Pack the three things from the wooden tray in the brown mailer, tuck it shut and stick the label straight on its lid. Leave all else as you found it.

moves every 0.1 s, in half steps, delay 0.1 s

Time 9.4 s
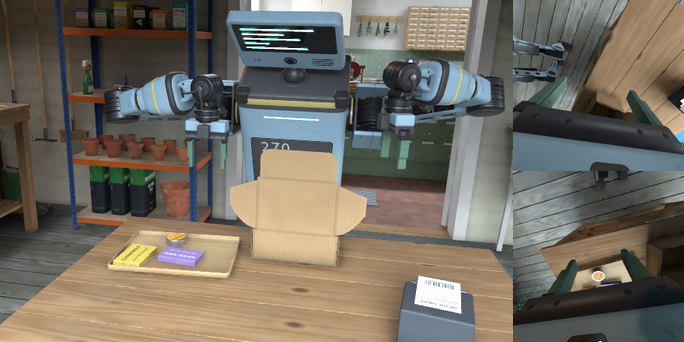C515 R468590570500600501598501482079e403552606 L591575551500600500509500400110e660535583

R450532409498502500500
R452532411
R452532409498502500500
R452534409
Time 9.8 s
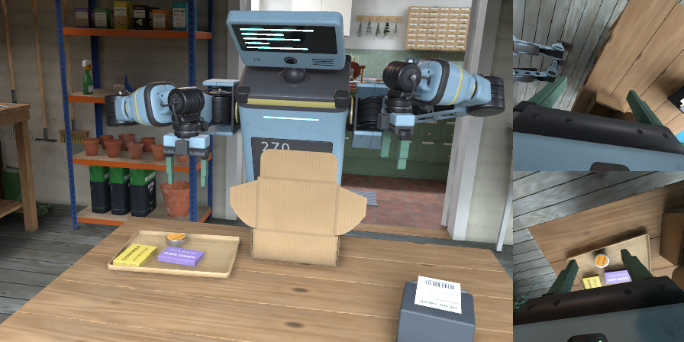C515 R457597551500600501598500480079e404556604 L591575551500600500509500400110e660535583

R452534409498502500500
R452534409e527504467
R452532409498502500500
R451530407
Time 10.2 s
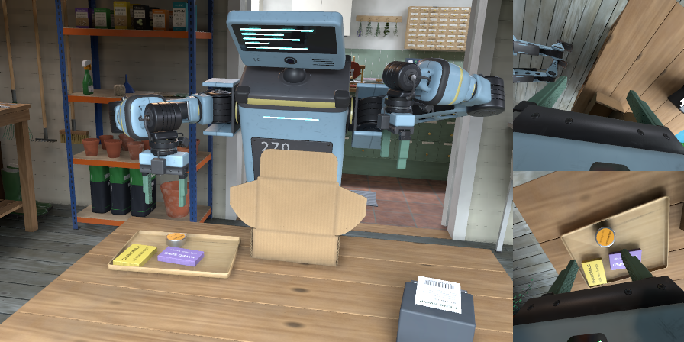C515 R445604532500600501598501479079e409558598 L591575551500600500509500400110e660535583

R454532410498502500500
R464526426
R475518444498502500500
R486510466
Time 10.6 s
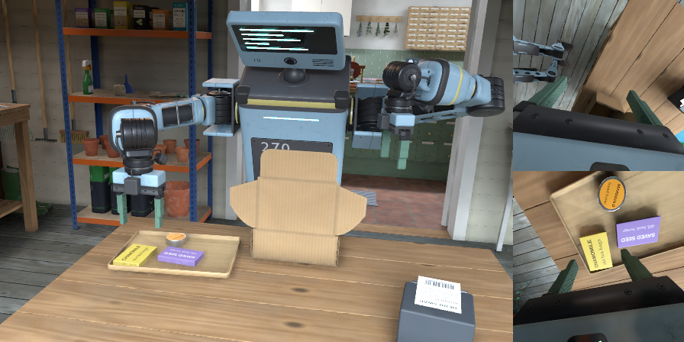C515 R435611514500600501598501478079e418560589 L591575551500600500509500400110e660535583

R496506484
hold
R501500498
hold
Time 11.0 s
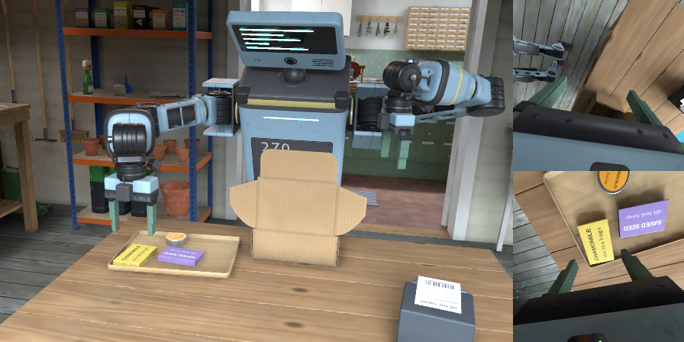C515 R433612510500600500597500477079e422561586 L591575551500600500509500400110e660535583

hold
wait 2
R499516504
R499534506
R498550509
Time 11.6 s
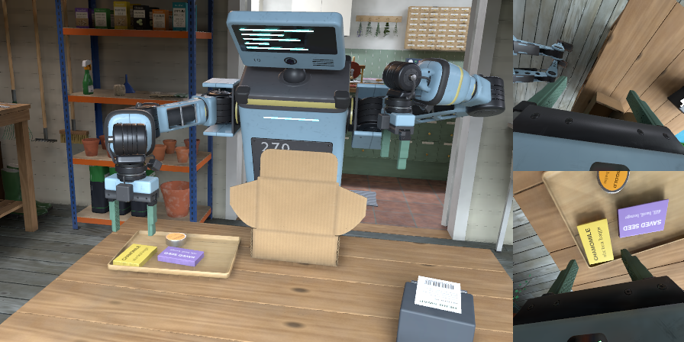C515 R433613510500600500597500477079e422561586 L591575551500600500509500400110e660535583

R497554507e494520508
R499550504
R500536500
R500528500
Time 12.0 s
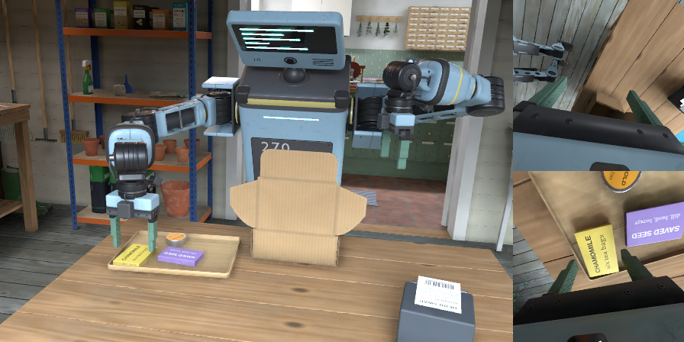C515 R433624511499600500597501477079e421566587 L591575551500600500509500400110e660535583

R500520500
hold
R500510500
hold
